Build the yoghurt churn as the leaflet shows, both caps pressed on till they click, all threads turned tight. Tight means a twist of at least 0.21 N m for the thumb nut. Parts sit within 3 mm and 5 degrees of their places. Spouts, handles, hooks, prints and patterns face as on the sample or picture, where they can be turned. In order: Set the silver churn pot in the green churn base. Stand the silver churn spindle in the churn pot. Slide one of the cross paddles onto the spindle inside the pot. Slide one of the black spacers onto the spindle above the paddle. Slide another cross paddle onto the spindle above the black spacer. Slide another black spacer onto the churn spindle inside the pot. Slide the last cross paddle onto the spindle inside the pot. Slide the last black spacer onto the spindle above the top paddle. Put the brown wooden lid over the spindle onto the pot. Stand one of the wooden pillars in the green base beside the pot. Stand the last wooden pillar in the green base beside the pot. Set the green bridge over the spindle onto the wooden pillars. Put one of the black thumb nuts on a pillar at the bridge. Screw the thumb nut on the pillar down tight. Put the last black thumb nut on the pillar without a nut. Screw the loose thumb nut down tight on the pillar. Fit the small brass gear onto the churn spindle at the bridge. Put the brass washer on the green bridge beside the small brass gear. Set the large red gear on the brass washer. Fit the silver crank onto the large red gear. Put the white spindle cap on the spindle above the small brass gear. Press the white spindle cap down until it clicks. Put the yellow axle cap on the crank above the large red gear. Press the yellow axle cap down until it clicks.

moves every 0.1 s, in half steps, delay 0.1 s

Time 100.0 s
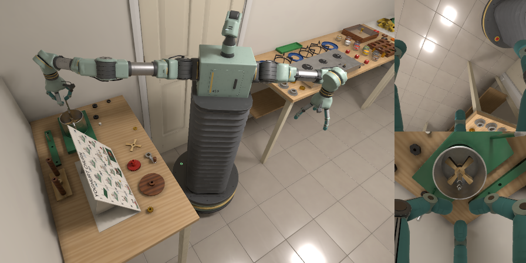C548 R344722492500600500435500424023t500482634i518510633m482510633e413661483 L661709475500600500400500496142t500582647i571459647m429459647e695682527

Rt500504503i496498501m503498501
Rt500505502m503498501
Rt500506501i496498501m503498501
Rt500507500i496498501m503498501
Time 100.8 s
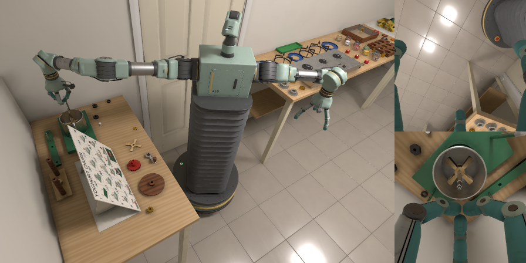C548 R344722492500600500435500424005t500494639i510506635m489506636e413661483 L661709475500600500400500496142t500582647i571459647m429459647e695682527

Rt500502499i497498500m504498500
Ri497498500m503498500
R505500513t500502499i497498500m503498500
R514504531501498502500i497498500m503498500e509484487
R525514555501494504500t500502499i497497500m503498500e517476479
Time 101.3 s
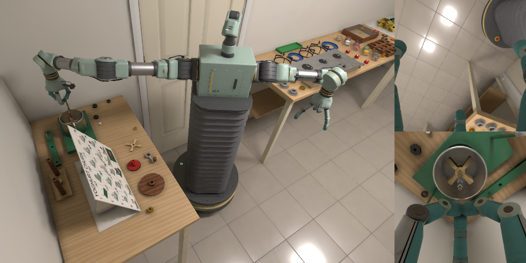C548 R344722492500600500435500424000t500495640i508505638m491505638e413661483 L661709475500600500400500496142t500582647i571459647m429459647e695682527

R537528579504492507500t500502499i497497500m503498500e520472472
R544546596506490509500i497498500m504498500
R549558607507490511500t500502499i496498500m504498500
R550566611509490510500t500502500i496498500m504498500
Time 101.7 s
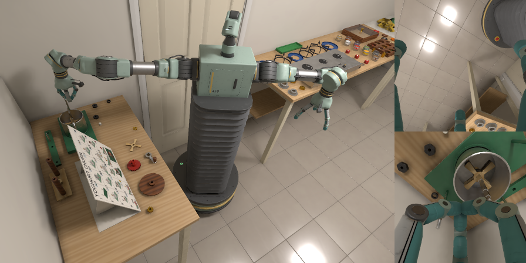C548 R349728504496600502438499422000t500494641i508504639m492505640e416657479 L661709475500600500400500496142t500582647i571459647m429459647e695682527

R550570611509490510500t500501501i496498500m504498500
R550572611508490508500t500499503i496498500m504498500
R550572611508490508500t500498503i496498500m504498500
R550572611508490508500t500497503i496498500m504498500
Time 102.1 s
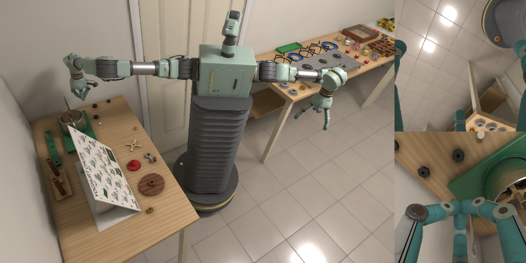C548 R357740522490599506443499418000t500493644i507504642m492504642e416658479 L661709475500600500400500496142t500582647i571459647m429459647e695682527

R548570611509490510500t500498502i497499500m503499500
R550570611509490510500i499499501m502499501
R550572611508488508500i499500501m501500501
R549570607508490508500i500500501m500500501
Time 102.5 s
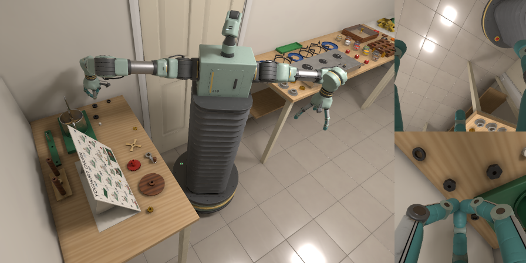C548 R365752540484598510448500415001t500490646i507503644m493504644e412660485 L661709475500600500400500496142t500582647i571459647m429459647e695682527

R545566602508490508500i500501502m499501502
R538556589506492507500
R531546572505494505500i501501502m499501502
R521532550
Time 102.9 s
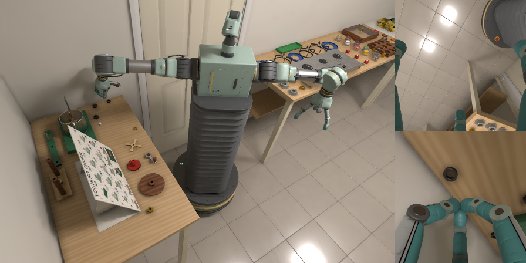C548 R371762556480597513452502412003t500490646i508504646m492504646e408665495 L661709475500600500400500496142t500582647i571459647m429459647e695682527

R513518527
hold
hold
hold
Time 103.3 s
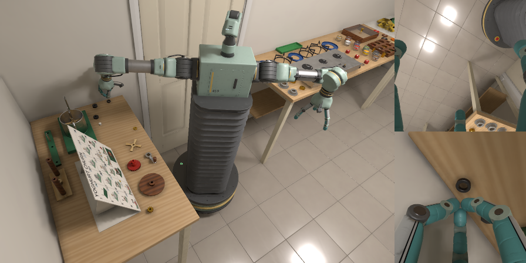C548 R374766561479597514453502412004t500490646i508505647m491505647e406668500 L661709475500600500400500496142t500582647i571459647m429459647e695682527

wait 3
R499498504
hold
hold
R501498502
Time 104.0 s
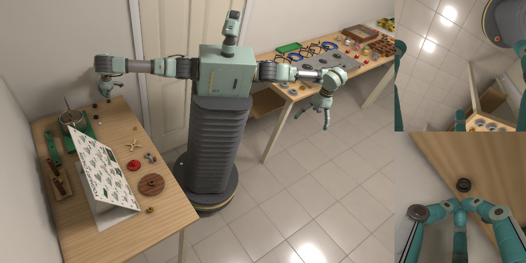C548 R373766561479597514453502412004t500490646i508505647m491505647e406668500 L661709475500600500400500496142t500582647i571459647m429459647e695682527

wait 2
R501506510
R501514518
R501526518
R499534513
R500536506
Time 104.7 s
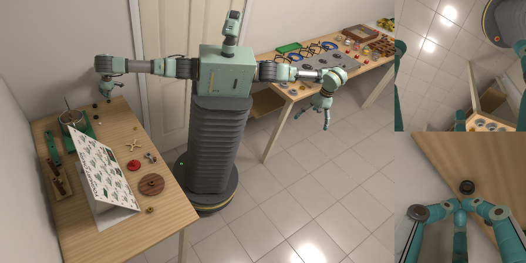C548 R373768563479597514453502412004t500490646i508505647m491505647e406670502 L661709475500600500400500496142t500582647i571459647m429459647e695682527

R501530502
R502520499
hold
hold
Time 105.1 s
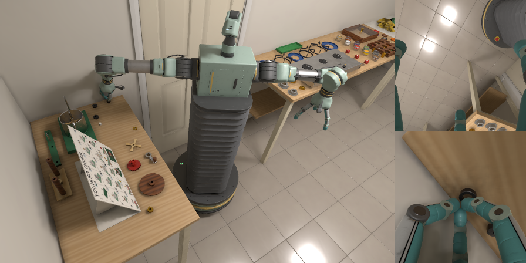C548 R373773564479597513453502412004t500490646i508505647m491505647e405672505 L661709475500600500400500496142t500582647i571459647m429459647e695682527

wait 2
R501500504
R501504504
R501510504
R501512502
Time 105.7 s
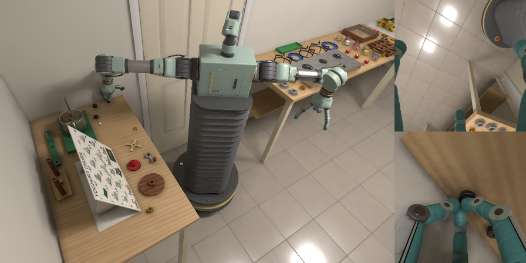C548 R373774564479597514453502412004t500490646i508505647m491505647e405672505 L661709475500600500400500496142t500582647i571459647m429459647e695682527

R501512502
R501508502
R501498502
Rt500500501i503501502
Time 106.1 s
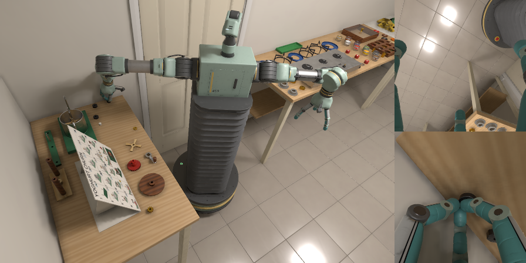C548 R373776563479597514453502412003t500490646i507504646m491505647e405673506 L661709475500600500400500496142t500582647i571459647m429459647e695682527

Ri505502502
Ri505502502
Ri505503502
hold
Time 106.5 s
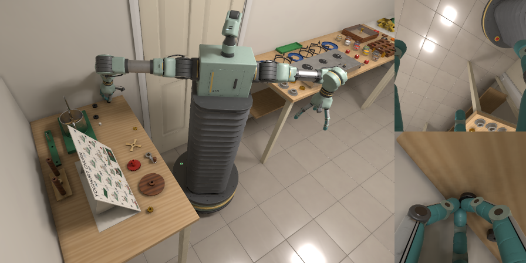C548 R373775564479597514453502412004t500490647i509505647m491505647e405673506 L661709475500600500400500496142t500582647i571459647m429459647e695682527

hold
R503500497t500500499i503501501
R510502489i502500501
R516502475i501499501
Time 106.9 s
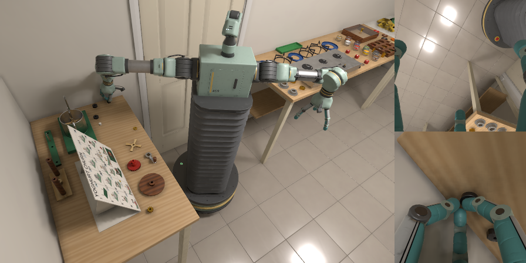C548 R374775563479597514453502412005t500490647i510506647m491505647e405673506 L661709475500600500400500496142t500582647i571459647m429459647e695682527

R523502463i500499500
R530500455i501499501
R531500453i501500501
R528500457i503501502
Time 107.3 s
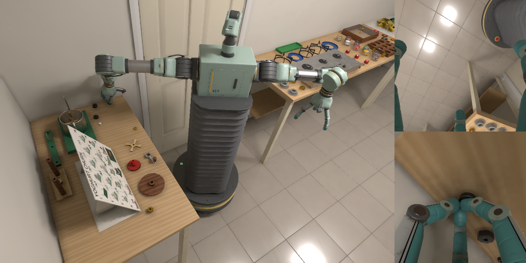C548 R377776559479597514453502412003t500490646i508504646m491505647e406671502 L661709475500600500400500496142t500582647i571459647m429459647e695682527

R522500467t500500501i503503502
R515498479i504504502
R508494492i504504501
R503486497i503503500
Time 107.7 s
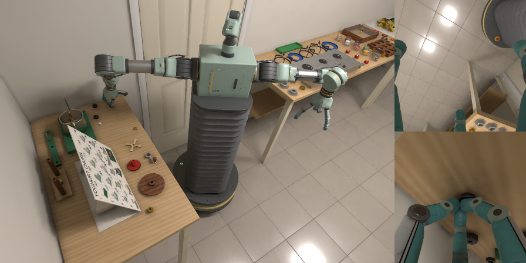C548 R381775552479597514453502412003t500490647i508505647m491505647e407668498 L661709475500600500400500496142t500582647i571459647m429459647e695682527

R500478500i503502500
R500480500t500500499i500499499
R501486502i499498500
Ri498498500
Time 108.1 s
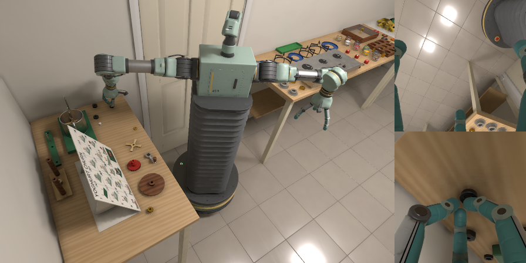C548 R381773552479597513453502412006t500490647i511507647m491505647e407666496 L661709475500600500400500496142t500582647i571459647m429459647e695682527

hold
hold
R500494500497498497500t500498499i503501496m497502496
R500492500494498491500t500490493i514508486m485509486
